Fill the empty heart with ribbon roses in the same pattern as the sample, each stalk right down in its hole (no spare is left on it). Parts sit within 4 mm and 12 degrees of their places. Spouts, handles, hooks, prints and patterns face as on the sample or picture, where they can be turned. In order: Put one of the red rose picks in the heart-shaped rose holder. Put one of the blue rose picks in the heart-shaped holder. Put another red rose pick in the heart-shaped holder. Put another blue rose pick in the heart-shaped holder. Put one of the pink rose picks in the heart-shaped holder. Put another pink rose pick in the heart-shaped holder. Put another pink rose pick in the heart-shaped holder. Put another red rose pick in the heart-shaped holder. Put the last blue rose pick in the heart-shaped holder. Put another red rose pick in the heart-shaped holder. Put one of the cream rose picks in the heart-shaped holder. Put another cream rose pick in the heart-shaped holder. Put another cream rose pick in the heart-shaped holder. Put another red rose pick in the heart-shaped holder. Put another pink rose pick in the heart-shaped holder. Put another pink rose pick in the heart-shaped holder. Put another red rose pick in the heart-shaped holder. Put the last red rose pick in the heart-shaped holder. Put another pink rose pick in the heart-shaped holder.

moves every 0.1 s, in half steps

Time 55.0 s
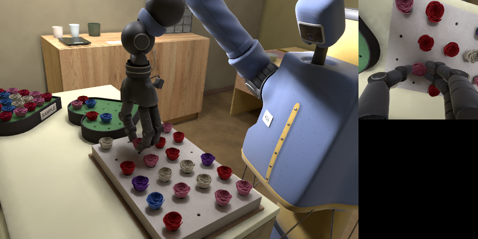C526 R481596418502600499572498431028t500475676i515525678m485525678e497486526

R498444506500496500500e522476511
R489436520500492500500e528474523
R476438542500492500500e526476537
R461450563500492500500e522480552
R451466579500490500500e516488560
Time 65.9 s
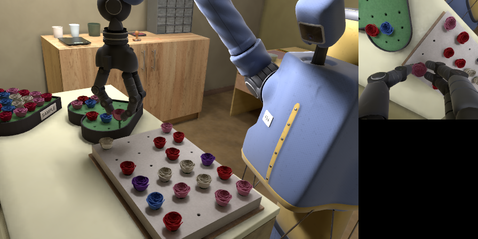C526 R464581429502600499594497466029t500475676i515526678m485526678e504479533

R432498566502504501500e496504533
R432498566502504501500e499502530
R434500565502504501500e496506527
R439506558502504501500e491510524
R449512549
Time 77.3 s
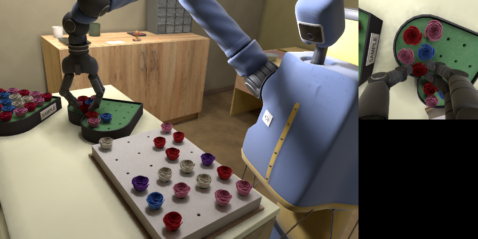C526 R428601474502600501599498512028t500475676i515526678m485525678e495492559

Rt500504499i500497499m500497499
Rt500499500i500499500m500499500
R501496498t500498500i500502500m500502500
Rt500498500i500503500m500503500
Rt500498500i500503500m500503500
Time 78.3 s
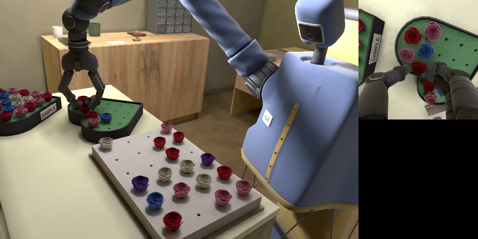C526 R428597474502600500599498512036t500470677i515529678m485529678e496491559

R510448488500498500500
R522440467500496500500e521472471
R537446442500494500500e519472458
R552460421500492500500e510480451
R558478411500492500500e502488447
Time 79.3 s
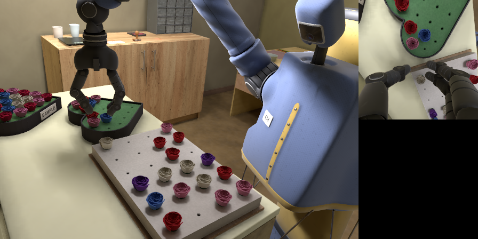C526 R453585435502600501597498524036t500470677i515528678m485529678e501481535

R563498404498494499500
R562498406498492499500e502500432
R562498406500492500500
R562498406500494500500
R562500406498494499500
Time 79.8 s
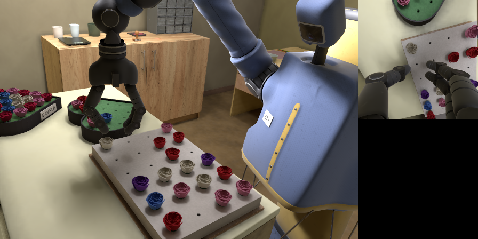C526 R469585409502600502595498530036t500470677i515528678m485529678e503481515

R562498406497494500500
R564498407497492500500e516504425
R564500407498492499500
R562500406500494500500
R561504408500494500500
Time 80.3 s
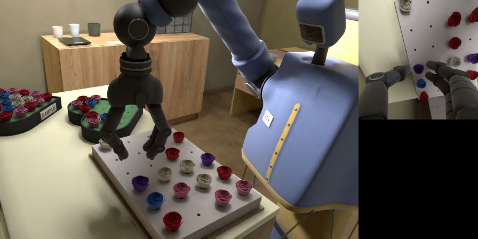C526 R485585383502600502593498536036t500470677i515528678m485529678e508482494

R560510412498492499500
R553522420498492499500
R541530438497494500500e507520444
R526532462499494502500
R513524485499494502500
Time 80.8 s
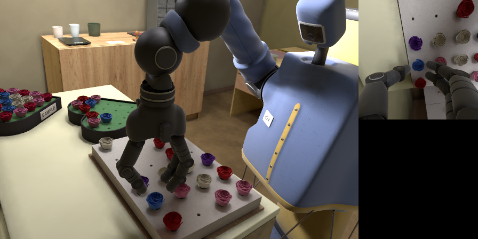C526 R496592367502600502591498542036t500470677i515528678m485529678e512486476

hold
R502500501498500499500
hold
hold
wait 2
R502498501
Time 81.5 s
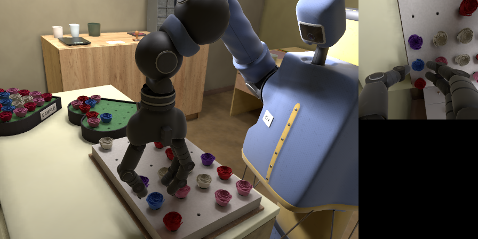C526 R496593367502600501590498543036t500470677i515528678m485529678e511487476

hold
hold
hold
R500510500
R500522500
R500526500
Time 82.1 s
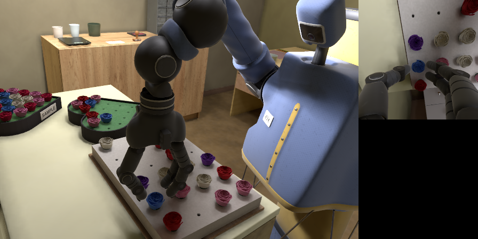C526 R496595367502600501591497542036t500470677i515528678m485529678e510488476

R501524498
R503520500
R503514500
R502504501499500502500
hold
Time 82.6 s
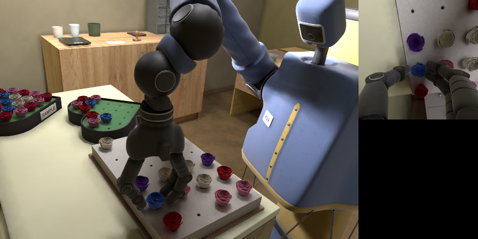C526 R496600367502600501590498543036t500470677i515528678m485529678e507491476

hold
R501498498
Rt500505500i500496500m500496500
Rm500495500
Rt500505500i500496500m500495500
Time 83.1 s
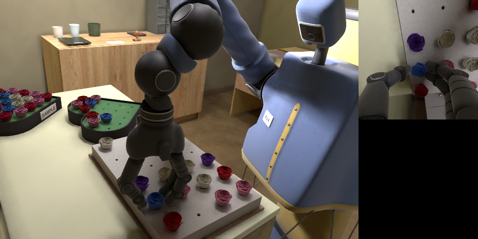C526 R496600367502600501590498543031t500473677i515526678m485527678e507491476

Rt500501500i500495500m500499500
Rt500503499i500499500m500498499
Rt500506498i500497499m500496499
Rt500508497i500496498m500494498
Rt500506498i500497499m500495499
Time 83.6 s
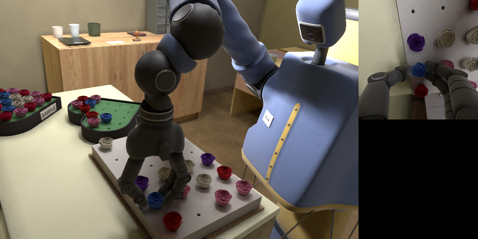C526 R496600367502600501590498543028t500475676i515525678m485526678e507491476

R503496500t500506498i500496499
R503488500
R503476500
R502462501
R500450503t500506498m500494498
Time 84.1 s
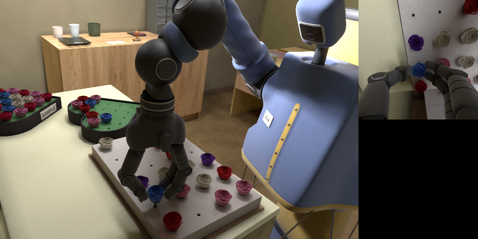C526 R496594367502600501591498542028t500475676i515525678m485526678e509489477

R493438515500498500500t500507498
R483432533500496500500i500495498
R472442560500496500500
R461456579501496498500e503470565
R453474588503494500500i500495499e495476571
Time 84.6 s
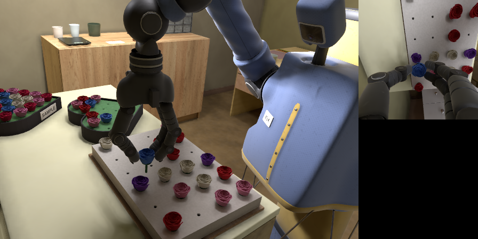C526 R488580381502600500589498546028t500475676i515525677m485525678e513480489

R452486590502494501500m500494498e484484575
R453496591e480490577
R452498593502496501500t500508498i500494499e484492575
R452498593502494501500m500493499e489494574
R452496590m500493498e491496570
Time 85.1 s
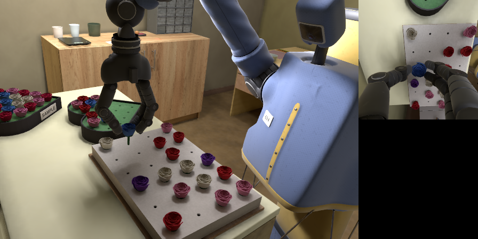C526 R474580407501600500587499550028t500475677i515525678m485526678e509477511

R452496590501496498500i500494498e492496569
R452498593503496500500
R452498593502496501500
R453498591502496501500
R450496591502496501500
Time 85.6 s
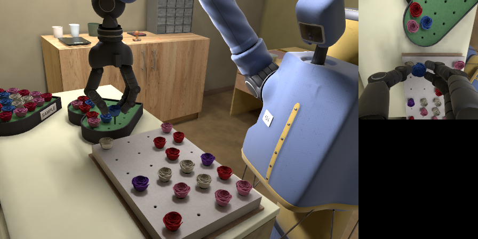C526 R461580433502600500585498553028t500475677i515524678m485525678e507476532

R452496590502494501500e505498556
R453498591e508496553
R453496591502496501500e508500550
R450498591502494501500e505504551
R452502590e503506547
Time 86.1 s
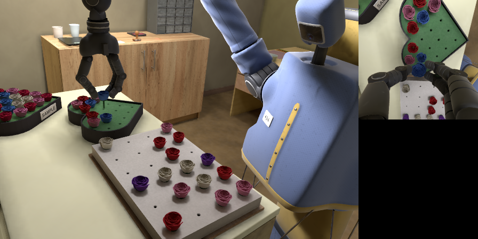C526 R447580458502600500582498557028t500475677i515524678m485525678e509476548

R455508582502496501500e486520551
R463516570502496501500e472534550
R475524549503496500500e475530534
R488524527502496501500
R498512509502496501500
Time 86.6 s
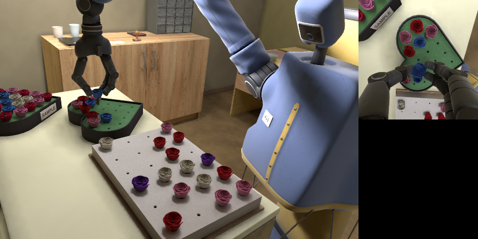C526 R439586473502600500580498560028t500475677i515524678m485525678e505482560

hold
hold
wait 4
R503496497
hold
R503498497
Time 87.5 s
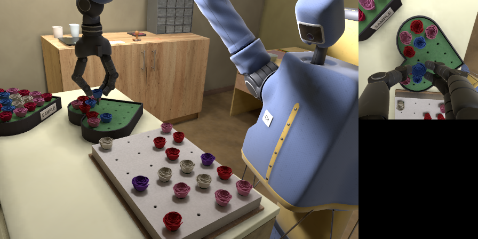C526 R439586472502600501579498561028t500475677i515524678m485525678e505482560

hold
hold
R501516498
R501532498
R501536498
R503528500
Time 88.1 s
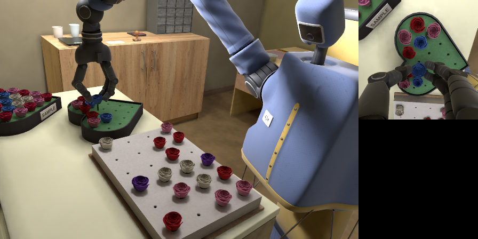C526 R439591472502600501579498561028t500475677i515524678m485525678e502484560

R503524500
R503522500
R501524498
R501524498
R503520500
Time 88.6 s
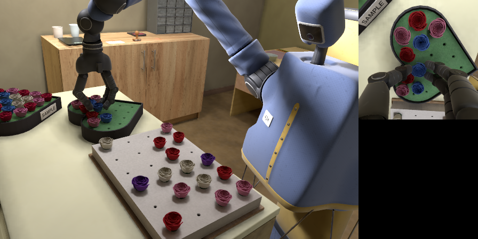C526 R439599472502600501579498561028t500475677i515524678m485525678e499488561

R503512500e494506501
R504504498
hold
hold
hold
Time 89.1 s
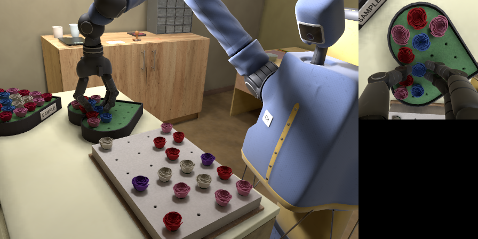C526 R439601472502600501579498561028t500475677i515524678m485525678e499488561

Rt500504499i500497499m500497499
R501496498t500499500i500499500m500499500
Rt500498500i500501500m500501500
Rt500498500i500503500m500503500
Rt500498500i500504500m500504500
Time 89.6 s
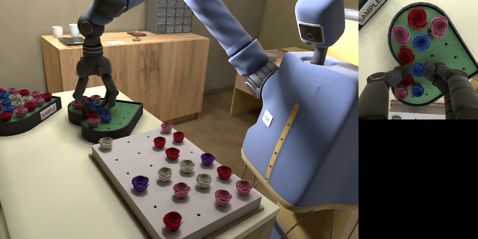C526 R439601472502600501579498561032t500472677i515526678m485527678e499488561

hold
Rt500498500i500501500m500501500
hold
R503492500
R503484500
R503474500
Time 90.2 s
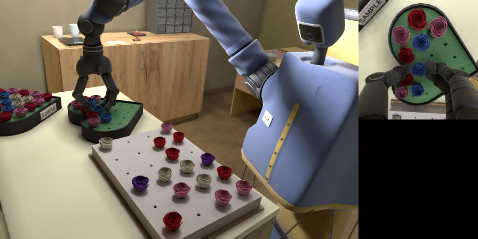C526 R439599472502600501579498561037t500470677i515528678m485529678e499488561

R504462498
R513454490
R530450476
R550456458
R567470444e513480475
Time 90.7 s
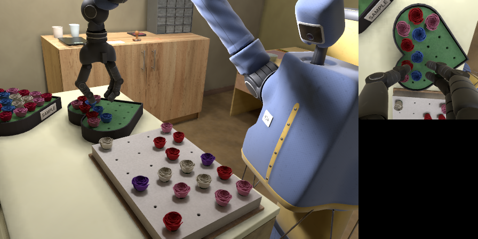C526 R445588467501600501579498561037t500470677i515528678m485529678e504483559

R576484436e507484472
R579492433e502492473
R580498434e498498475
R580500434e496498471
R580498434e496498468
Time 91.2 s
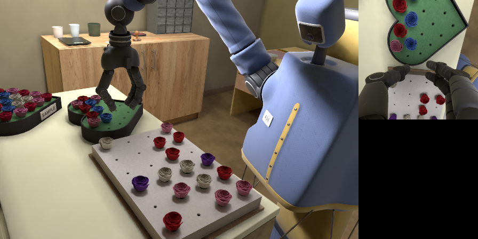C526 R466587450501600502579498561037t500470677i515528678m485529678e506479551

R580498434e495498465
R580500434e495498462
R579502436e495500459
R574508439e492504460
R567514444e488508461
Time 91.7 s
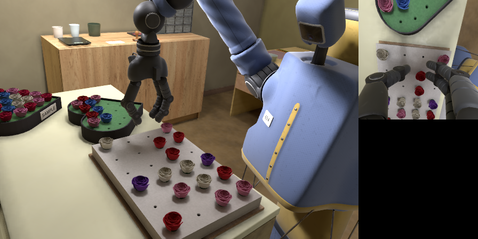C526 R487588433501600502580498561037t500470677i515528678m485529678e506478539

R553520458e486510470
R533522473e484512482
R517518486e484512492
R507508495e489510501
R503500500498500499500e493506505
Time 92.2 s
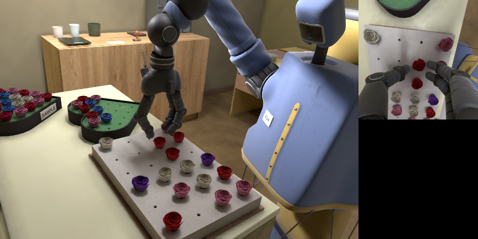C526 R494593426501600502579498561037t500470677i515528678m485529678e503479533

hold
hold
R504510498
R503522500
R503528500
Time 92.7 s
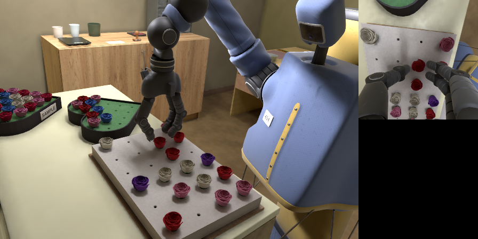C526 R495595426502600501579498561037t500470677i515528678m485529678e502481533

R503526500
R503520500
R503512500
hold
R501500498
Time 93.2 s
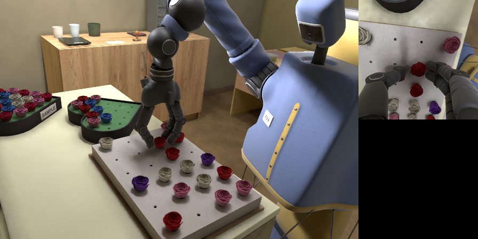C526 R495600426502600501579498561037t500470677i515528678m485529678e499483532

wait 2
Rt500505499i500496500m500496500
Rt500506499i500495500m500495500
Rt500506500m500495500
Rt500499500i500501500m500495500
Rt500502499i500498499m500498499
